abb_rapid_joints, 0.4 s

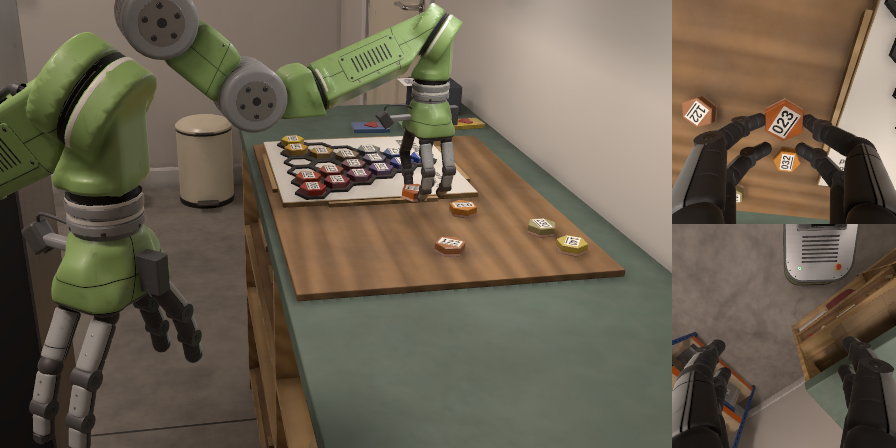R joints 7 -38 75 80 110 160 12, 392 -237 147, 0 0 -100, 0 100 0, 126, tips 18 -74 147, 18 74 147, -18 74 147, -18 -74 147. L joints 48 5 30 75 126 141 31, 381 524 73, 1 0 -100, -69 72 -1, 39, tips 18 27 147, 18 -28 147, -18 -22 146, -18 22 146. Torso joints 792. Base. Camera 810 -674 554, -41 82 -40, 89 45 2
T_ROB_R: MoveAbsJ [7.5,-38.4,75.2,80.1,109.8,159.7,12.3], vmax, fine, tool0;
T_ROB_R: g_MoveTo 126.1;
T_ROB_R: Set_thumb [18.4,-73.8,146.7];
T_ROB_R: Set_index [18.4,73.6,146.7];
T_ROB_R: Set_middle [-18.4,73.6,146.7];
T_ROB_R: Set_ring [-18.4,-73.6,146.7];
T_ROB_L: MoveAbsJ [47.7,5.2,30.2,74.7,125.5,141.4,31.3], vmax, fine, tool0;
T_ROB_L: g_MoveTo 38.5;
T_ROB_L: Set_thumb [18.4,27.0,146.7];
T_ROB_L: Set_index [18.4,-27.5,146.8];
T_ROB_L: Set_middle [-18.4,-22.0,145.5];
T_ROB_L: Set_ring [-18.4,22.0,145.7];
Set_torso [792.0];
Set_base [0.0,0.0,0.0];

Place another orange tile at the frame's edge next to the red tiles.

T_ROB_R: MoveAbsJ [7.4,-38.3,75.1,80.1,109.8,159.7,12.3], vmax, fine, tool0;
T_ROB_L: MoveAbsJ [63.2,0.2,29.1,83.1,120.7,146.6,55.6], vmax, fine, tool0;
T_ROB_L: g_MoveTo 23.3;
T_ROB_L: Set_thumb [18.4,23.7,145.8];
T_ROB_L: Set_index [18.4,-21.6,144.9];
T_ROB_L: Set_middle [-18.4,-20.3,145.5];
T_ROB_L: Set_ring [-18.4,20.5,145.7];
